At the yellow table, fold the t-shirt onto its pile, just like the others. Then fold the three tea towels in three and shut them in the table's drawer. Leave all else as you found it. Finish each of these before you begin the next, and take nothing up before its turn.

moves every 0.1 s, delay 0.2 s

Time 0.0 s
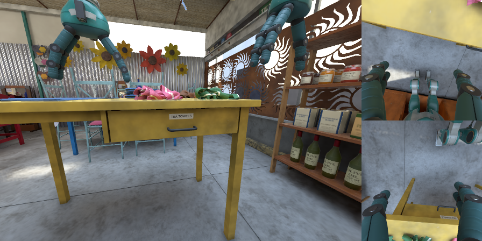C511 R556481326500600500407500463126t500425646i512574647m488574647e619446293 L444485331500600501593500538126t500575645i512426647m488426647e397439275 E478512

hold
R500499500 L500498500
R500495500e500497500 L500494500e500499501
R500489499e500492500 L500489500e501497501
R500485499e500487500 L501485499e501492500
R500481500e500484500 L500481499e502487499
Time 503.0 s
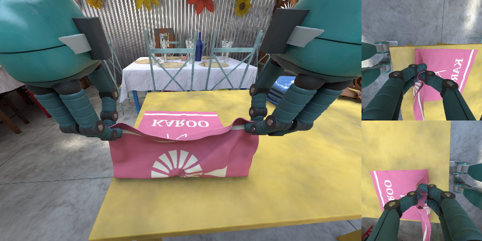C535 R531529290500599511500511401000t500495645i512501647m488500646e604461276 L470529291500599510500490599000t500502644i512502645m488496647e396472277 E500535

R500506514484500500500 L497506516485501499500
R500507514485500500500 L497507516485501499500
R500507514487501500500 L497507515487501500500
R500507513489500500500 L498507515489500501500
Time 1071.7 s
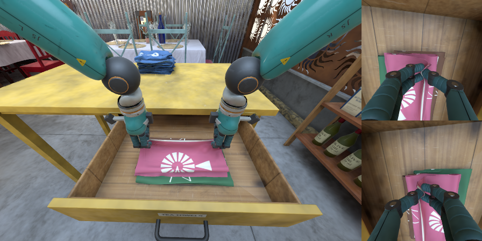C540 R532581319500599513500513401000t500495646i512507647m488505647e572465290 L469580320500599513500487599000t500508643i512497645m488497646e425467290 E500540

R500503501 L500503501
hold
hold
hold
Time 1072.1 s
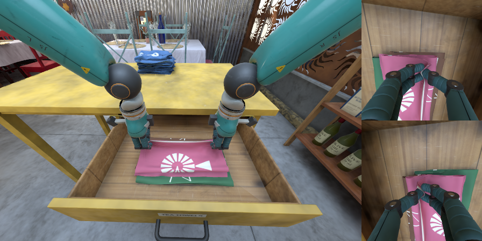C540 R532583320500599514500514401000t500495646i512507647m488505647e572467290 L469582321500599514500486599000t500508643i512497645m488497646e426469290 E500540

hold
R500499501501500500500 L500499501501500500500
R500499502503500500500 L500499502503500500500
R500499502504500500500 L500499502504500500500e503495500
R500499502504500500500e505502499 L500499503504500500500
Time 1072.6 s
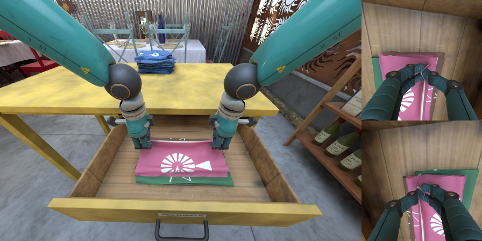C540 R532583321500599517499517401000t500495646i512507647m488505647e572466290 L469582321500599517500483599000t500508643i512497645m488497646e426468290 E500540

R500498503505500500500e507503498 L500498504505500500500
R500499503504500500500e505503499 L500499503505500500500
R500497504504500500500e502499500 L500497503504500500500
R500500501503500500500 L499499502503500500500
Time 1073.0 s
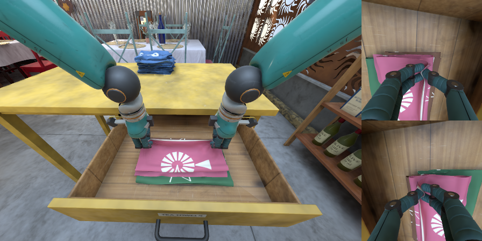C540 R531582322500597523500523403000t500495646i512507647m488505647e573467289 L469582323500597523500477597000t500508643i512497645m488497646e427467290 E500540

R500499501502500500500
hold
R500500501
hold
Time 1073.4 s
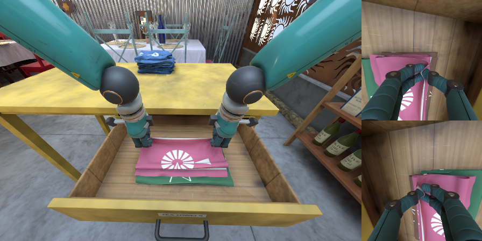C540 R532582323500597526500526403000t500495646i512507647m488505647e574467290 L469581323500597526500474597000t500508643i512497645m488497646e426467290 E500540

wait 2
Rt500525484m500479489 L500500501t500481489i500516492
R500500501t500516489i500488493m500488492 Lt500488493i500508495m500509494
Rt500497497i500503498m500504498 L501500501t500503499i500493500m500493499
R500499501t500484500i500514500m500516500 Lt500513502i500482502m500483501
R500499501t500481501i500516501m500518501 L500499501t500516503i500481502m500482501
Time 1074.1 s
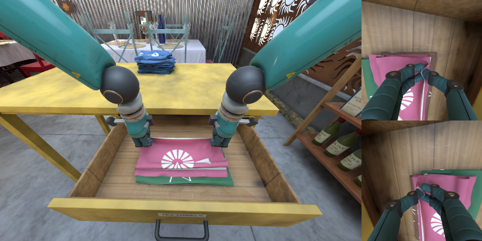C540 R532582323500597526500526403000t500495645i512507646m488505647e574467290 L469581324500597526500474597000t500508643i512497645m488496646e426467290 E500540

Lm500486501
R500500502t500494500i500505500m500506500 L500500502t500505501i500494500m500494500
Rt500499500
R500500501 L500500501
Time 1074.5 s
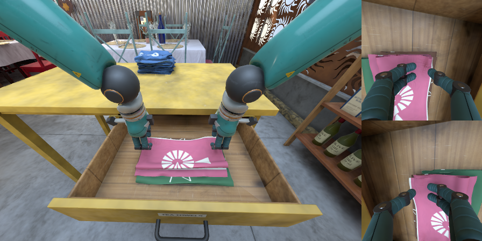C540 R532582324500597526500526403029t500476646i512522647m488522647e574467290 L469581324500597526500474597029t500524646i512478647m488478646e426467290 E500540

hold
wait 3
R499500500 L501500500
R497500498 L503501498
R494501496 L505502496
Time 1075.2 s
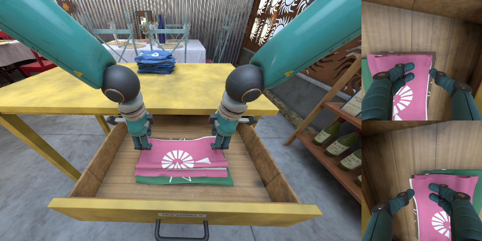C540 R532582324500597525500525403028t500477646i512522646m488522647e574467290 L469581324500597526500474597029t500524646i512478646m488478646e427467290 E500540

R492502495499500500500 L506502495499500500500
R491503494498500500500 L507503494498500500500
R491504494 L507504494
R492505494499499500500 L507505494499499500500
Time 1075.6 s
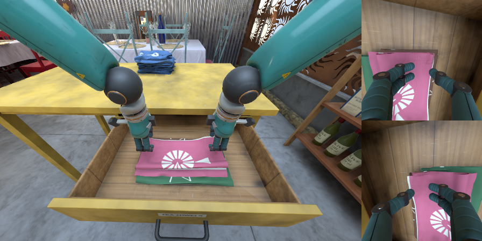C540 R529582322500597525500525403028t500477646i512522646m488522647e572468290 L472582323500597525500475597029t500524646i512478646m488478646e428468290 E500540

R492506495498499500500 L507506495499499500500
R493507495 L507506495498500500500
R493507495499500500500 L506507495
R494507496 L506507496499500500500e508505500
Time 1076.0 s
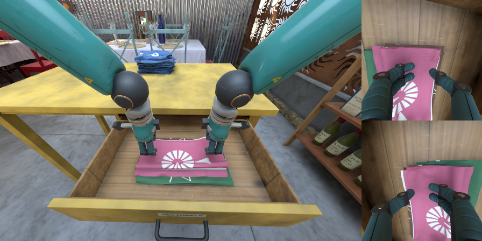C540 R525585319500598522501522402028t500477646i512522646m488522647e569470290 L475584320500597522500478597029t500524646i512478646m488478646e430470290 E500540

R495508497499500500500 L505507497e508504500
R496507497 L503505498
R498505498 L501505498499500500500
R499502500
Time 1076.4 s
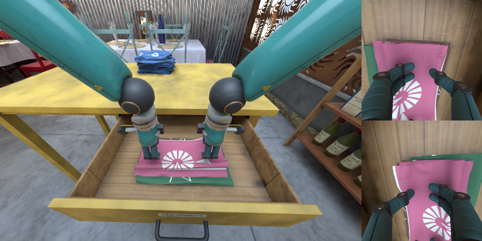C540 R523588318500598521501521402028t500477646i512522646m488522647e567473290 L477587319500598521500479598029t500524646i512478646m488478646e433472290 E500540

hold
hold
hold
R500501500 L500502500
R500502500 L500503500
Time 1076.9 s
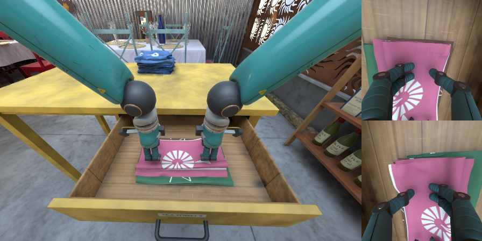C540 R522589318500598521501521402028t500477646i512522646m488522647e567474290 L477588318500598521500479598029t500524646i512478646m488478646e433473290 E500540

R500503500 L500503500
R500502500 L500502500
hold
R500501500
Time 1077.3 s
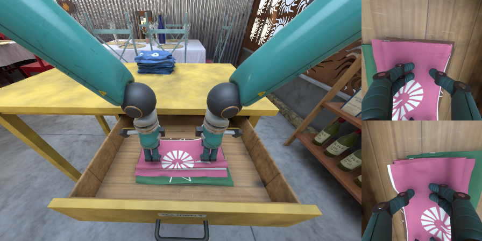C540 R522590318500598521501521402028t500477646i512522646m488522647e566475290 L477589318500598521500479598029t500524646i512478646m488478646e433474290 E500540

hold
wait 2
R500501500 L500501500
L500502500
R500501500
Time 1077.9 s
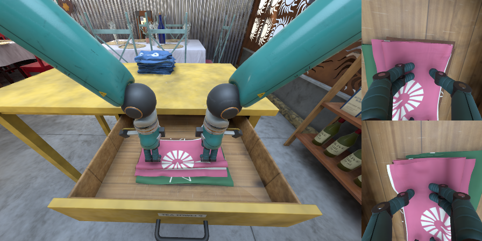C540 R522590318500598521501521402028t500477646i512522646m488522647e566475290 L477589318500598521500479598029t500524646i512478646m488478646e433474290 E500540

hold
hold
R500502500 L500501500i500500501
L500502500
R500502500m500499500
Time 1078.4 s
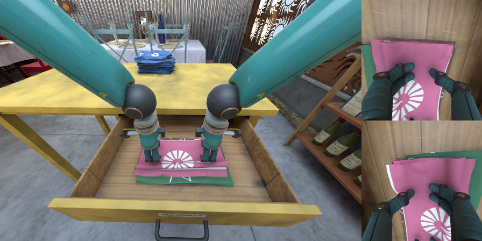C540 R522591318500598521501521402028t500477646i512522646m488522647e566475290 L477590318500598521500479598029t500524646i512478646m488478646e434474290 E500540

Ri500501501 Lm500500501
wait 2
R500502501m500501500
Ri500502501 Li500499500
hold
R500503501 Lm500499500
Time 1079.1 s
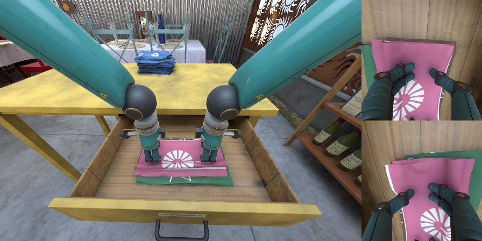C540 R522591318500598521501521402028t500477646i512521646m488521646e566476290 L477590318500598520500480598028t500524646i512479646m488479647e434475290 E500540

Rm500501501 L500501501
R500502500 Lm500498500
Ri500503501
R500502501
R500501501m500502501
hold
Ri500503501
Ri500503501 Li500498501
hold
Ri500503501 Lm500498501
R500502499 L500501499
R500502498m500502500 L500501498i500499500
R500502496 L500501497
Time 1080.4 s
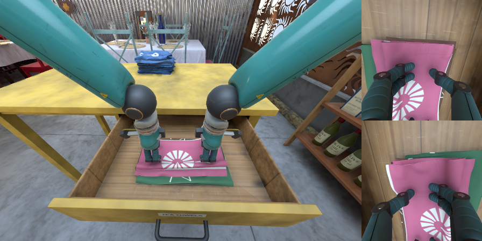C540 R522591318500598521501521402028t500477646i512522647m488522647e566476290 L477590318500598521500479598029t500524646i512478647m488478647e434475290 E500540

R500502495e498498500 L500501495i500498500
R500501494i500504501 L500501495m500498501
R500501494 L500501495
R500502495 L500501495
